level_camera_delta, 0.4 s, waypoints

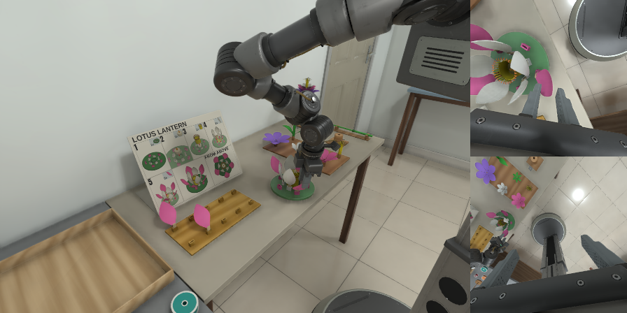R 594 9 928, 0 100 0, 99 0 16, 110. L 232 520 764, -2 98 20, 9 20 -98, 26. Base. Camera 623, 0 49 87, 100 0 0

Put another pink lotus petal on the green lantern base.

R500500500501500500500 L495480495 B499500500
